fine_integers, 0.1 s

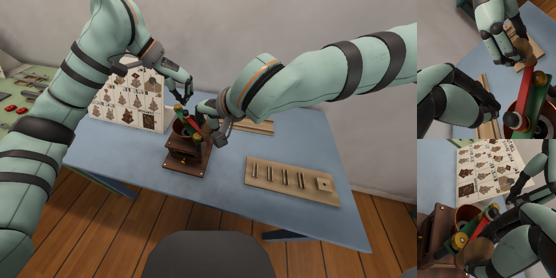R 413 7 233, 6 5 -100, 76 65 8, 26, tips 13 18 105, 18 57 106, 3 57 105. L 495 76 261, 0 0 -100, 0 100 0, 0, tips 12 -38 103, 18 -43 105, 4 -40 104. Base. Head 0 43. Camera 167 1 516, 60 0 -80, 0 -100 0
41272,655,23282,13005,28182,1102,2611,1317,1818,10454,1771,5669,10551,321,5709,10517,49495,7590,26051,-53,31413,-33,0,1201,-3833,10349,1823,-4259,10501,376,-3977,10431,0,0,0,0,7494

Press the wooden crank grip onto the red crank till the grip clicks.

43169,-1429,23245,9374,29693,1162,1085,1414,3367,10084,1771,4569,10251,380,5157,10325,49418,7489,30505,-46,31413,-7,0,1501,-5233,9749,1623,-3259,10101,376,-3577,10231,-1,1,3,-3,7492
